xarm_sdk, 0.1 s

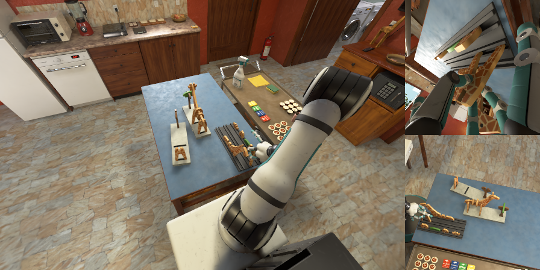R 381 -323 125, 64 12 -76, -5 99 12, 7, tips 0 -12 146, 108 -35 133, 6 10 146, -6 10 146, -108 -35 133. Base. Camera 11 153 930, 58 -26 -78, -41 -91 0
arm.set_servo_cartesian([381.4, -323.0, 125.2, 171.2, 39.9, 177.1])
arm.set_gripper_position(40)
arm.move_thumb(0.0, -12.0, 145.6)
arm.move_index(108.0, -35.2, 133.0)
arm.move_middle(6.3, 9.8, 145.7)
arm.move_ring(-5.8, 9.9, 145.9)
arm.move_little(-108.1, -35.2, 132.9)
base.move(0.0, 0.0, 0.0)

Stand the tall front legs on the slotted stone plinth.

arm.set_servo_cartesian([381.4, -322.7, 127.4, 171.2, 39.9, 177.1])
arm.set_gripper_position(95)
arm.move_thumb(0.0, 18.1, 121.1)
arm.move_index(102.0, -33.2, 138.0)
arm.move_middle(-9.2, -13.2, 125.3)
arm.move_ring(9.3, -14.1, 125.3)
arm.move_little(-102.2, -33.3, 137.8)
base.move(-0.1, 0.0, 0.0)
